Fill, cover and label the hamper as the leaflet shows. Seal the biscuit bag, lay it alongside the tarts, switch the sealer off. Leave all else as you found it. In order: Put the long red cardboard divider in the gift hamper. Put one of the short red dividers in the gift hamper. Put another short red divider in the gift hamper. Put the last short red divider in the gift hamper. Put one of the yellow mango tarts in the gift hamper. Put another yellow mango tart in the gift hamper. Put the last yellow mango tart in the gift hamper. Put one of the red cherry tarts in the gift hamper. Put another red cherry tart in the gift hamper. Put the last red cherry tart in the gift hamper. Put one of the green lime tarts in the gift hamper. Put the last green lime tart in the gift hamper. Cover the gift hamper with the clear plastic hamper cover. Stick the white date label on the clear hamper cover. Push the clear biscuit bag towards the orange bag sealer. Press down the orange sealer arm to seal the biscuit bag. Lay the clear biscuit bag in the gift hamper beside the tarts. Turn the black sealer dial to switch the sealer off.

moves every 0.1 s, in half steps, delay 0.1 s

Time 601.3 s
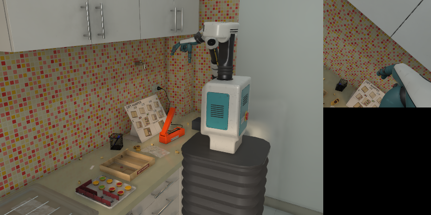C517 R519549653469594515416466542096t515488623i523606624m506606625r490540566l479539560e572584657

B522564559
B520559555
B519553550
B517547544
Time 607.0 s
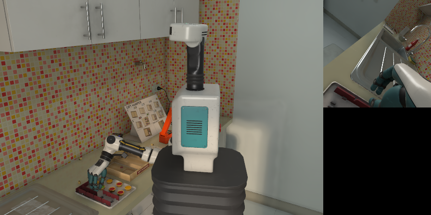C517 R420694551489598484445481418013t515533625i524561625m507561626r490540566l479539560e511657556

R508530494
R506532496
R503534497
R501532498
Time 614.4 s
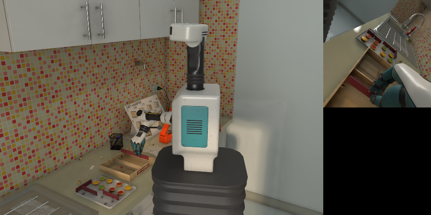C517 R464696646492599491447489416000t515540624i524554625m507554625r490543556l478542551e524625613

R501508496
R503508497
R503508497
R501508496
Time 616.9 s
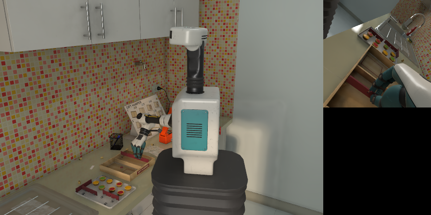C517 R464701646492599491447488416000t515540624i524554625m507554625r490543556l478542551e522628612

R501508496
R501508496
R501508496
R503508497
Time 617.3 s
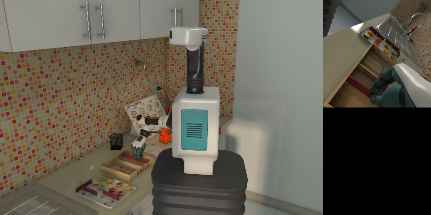C517 R464704646492599491447488416000t515540624i524554625m507554625r490543556l478542551e519629611

R501508496
R502508494
R502508494
R502504494
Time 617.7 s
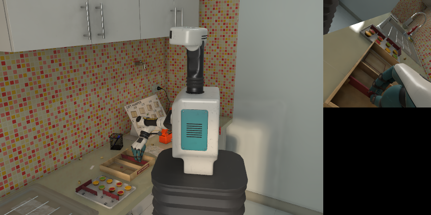C517 R464706646492599491447488416000t515540624i524554625m507554625r490543556l478542551e516629610

R502500494
hold
hold
Rt501507498i499497499m500496499
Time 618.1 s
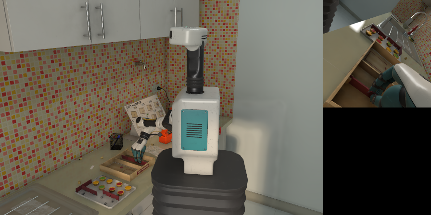C517 R464707646492599491447488416000t515540624i524554625m507554625r490543556l478542551e515629610

Rt500501500i500499500m500499500
Rt500498500i500502500m500502500
Rt500497500i500504500m500504500
Rt500493500i500507500m500507500r500499501l500499501
Rt500494500r500499502
Ri500503500r500498506l501498505
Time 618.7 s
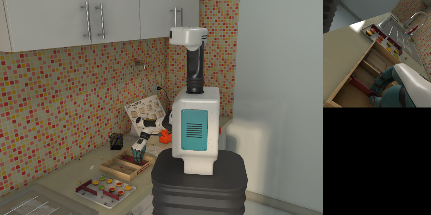C517 R464707646492599491447488416010t515535625i524560625m507559626r490543556l478541551e515629610

Rr500499504l500499504
Rr500498506l500499503
Rr500499505l501499503
hold
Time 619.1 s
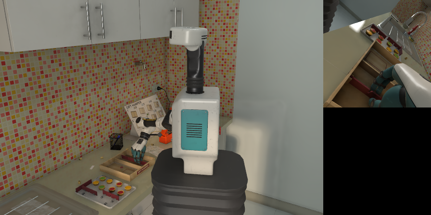C517 R464707646492599491447488416014t515532625i524561625m507561626r490540563l478539556e515629610

Rl501499502
Rr500500501l500500502
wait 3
R503492492
hold
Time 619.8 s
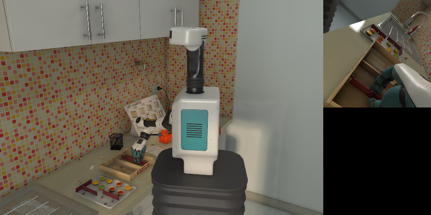C517 R464707646492599491447488416014t515532625i524561625m507561626r490540566l479539559e515629610

hold
hold
R503474497t500501500i500499500m500499500
R501452496
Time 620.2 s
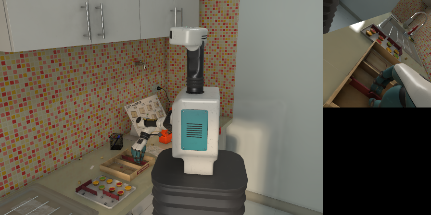C517 R464707645492599491447488416014t515532625i524561625m507561626r490540566l479539559e518629611

R498440487
R490442469501500498500
R478452442
R465464416501502498500
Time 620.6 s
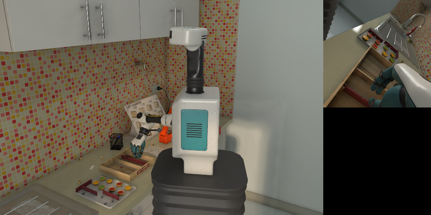C517 R463696642493599492447490416012t515533625i524560625m507561626r490540566l479539559e531628614

R457474398501502498500
R454476395
R456480396501500498500
R456484396
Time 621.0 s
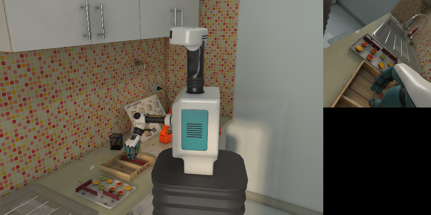C517 R454691620495600493446492416012t515533625i524560625m507561626r490540566l479539559e537631612

R456490396501500498500
R454492395
R454498395503502499500
R454502395
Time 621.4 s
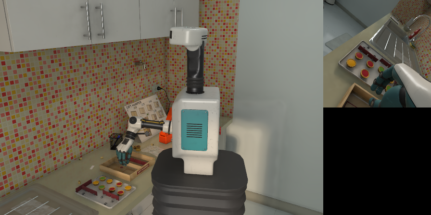C517 R446690603496600494446492416012t515533625i524560625m507561626r490540566l479539559e533642602

R454504395
R453504397501500498500
R452504394
R451504396
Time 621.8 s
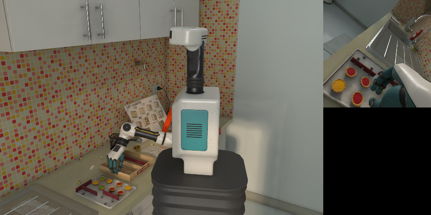C517 R436691582497600495445494417012t515533625i524560625m507560626r490540566l479539559e522655582

R457502405503500499500
R463504417
R477512445
R488524473
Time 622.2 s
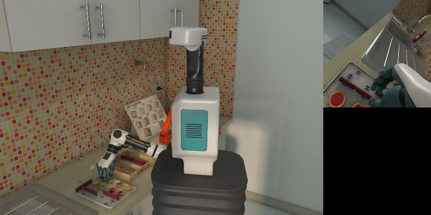C517 R428693564498600495445495417012t515533625i524560625m507561626r490540566l479539559e513659564

R499520491
hold
hold
hold
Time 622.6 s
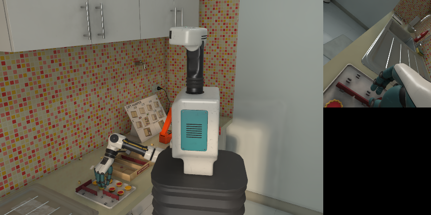C517 R427696563498600496445495417012t515533625i524560625m507561626r490540566l479539559e513660562

hold
hold
R500498500
R499500502
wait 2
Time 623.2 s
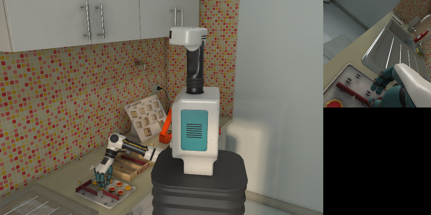C517 R427697563498600496445495417012t515533625i524560625m507561626r490540566l479539559e513660563

hold
R501510498
R500526500
R501536498
R501536498
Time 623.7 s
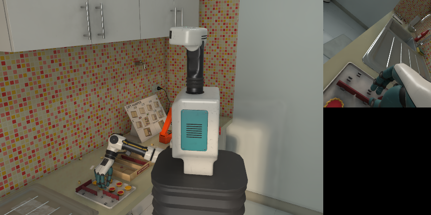C517 R427700563498600496445495417012t515533625i524560625m507561626r490540566l479539559e513660562

R501532498
R501528498
R501516498
R501506498
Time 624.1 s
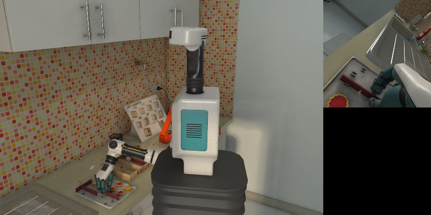C517 R427707563498600495445495417012t515533625i524560625m507561626r490540566l479539559e513660561

hold
hold
hold
Rt500505500i500496500m500494500
hold
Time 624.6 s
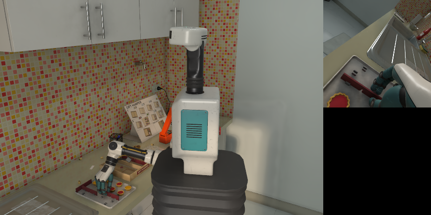C517 R427707563498600496445495417010t515534625i524560625m507559626r490540566l479539559e513660561

Rt500505500i500495500m500494500
Rt500505500i500495500m500494500
Rt500505500i500495500
Rt500503499i500499500m499497499
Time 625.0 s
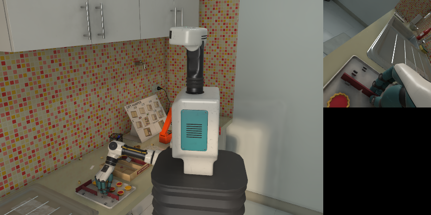C517 R427707563498600496445495417000t515538625i524554626m507553627r490540566l479539559e513660561

Rt501507497i499498499m499496497r500500499
Rt501512495i498497498m499494496r500500497l500500498
Rt501513495i499495498l501500497
Rr500500497
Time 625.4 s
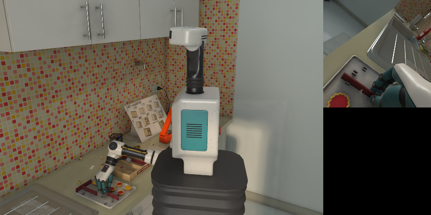C517 R427707563498600496445495417000t515540624i523554625m506553626r490540564l479539558e513660561

Rr500500497l501501497
Rm499493496
Rr500500497l500500498
Rm499493497l500500498
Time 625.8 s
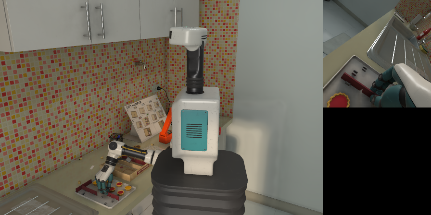C517 R427707563498600496445495417000t515540624i524553625m506553625r491540560l479539554e513660561

Rr499500497l500500498
hold
Rr500501498l500501498
R501494498
R501476498
R500454500r499501499l500501499
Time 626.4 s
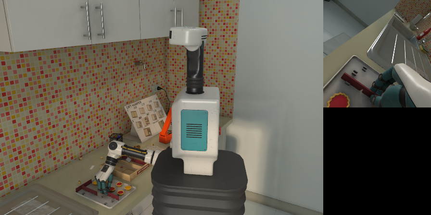C517 R427707563498600496445495417000t515540624i524553625m506553626r490541557l479540551e513660561

R502442513499510502500
R505442534499522502500
R512452563500536500500i498495498r500502499l500501500
R514460587500544500500
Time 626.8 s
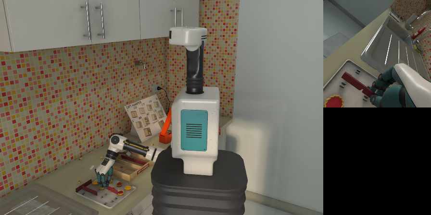C517 R428696570496600496434495425000t515540624i524554625m506553626r490542556l478542551e518659568

R517468603500548500500
R520474608500550500500
R520480606500548500500
R522482607500548500500
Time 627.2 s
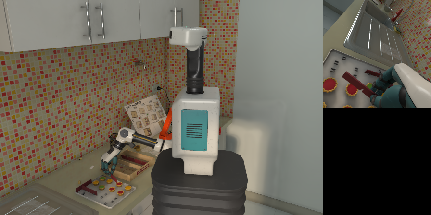C517 R431691589496600497415495447000t515540624i523554625m506552626r490543556l478542551e529654586

R524486608500548500500
R524490608502548501500
R525496606502548501500
R526498608502546501500
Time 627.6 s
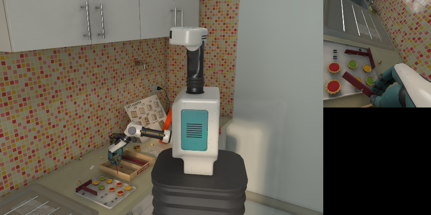C517 R435689611495600499403495478000t515540624i523554625m506552626r490543556l478542551e539644599

R527502607500546500500
R527504607502546501500t500511496m500494497
R527506607502546501500
R525504606502546501500
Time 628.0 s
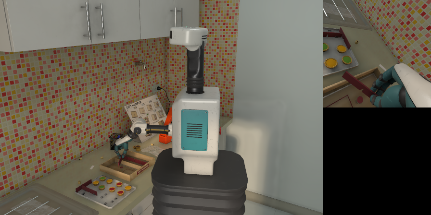C517 R441690633494600500401494510000t515540624i523554625m506552626r490543556l478542551e544637606

R524504608502546501500
R523504605502546501500
R521504598500544500500
R517506586500540500500
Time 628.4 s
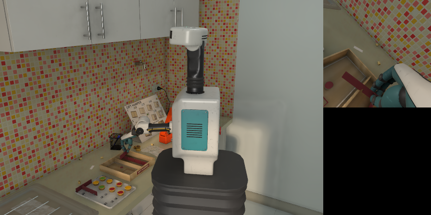C517 R446691654494600502409494540000t515540624i523554625m506552626r490543556l478542551e542634609

R510516556502528501500
R504526525503514499500
R501520503
hold
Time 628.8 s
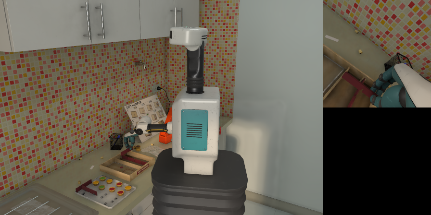C517 R448695665495600503416494555000t515540624i523554625m506552626r490543556l478542551e538637607

R499498497502500501500
hold
hold
R501498496
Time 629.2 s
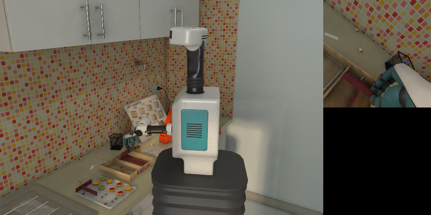C517 R448696665495600504417494555000t515540624i523554625m506552626r490543556l478542551e537637606

R502502494501496503500
R502506494503494503500
R501508496503494503500
R501510496
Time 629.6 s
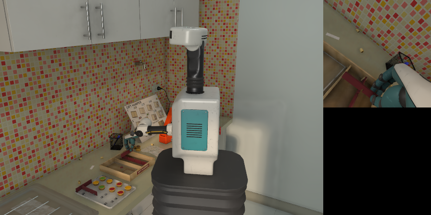C517 R448697665493600505415492552000t515540624i523554625m506552626r490543556l478542551e538637606

R501510498
R500510500
R502508501
R502506501
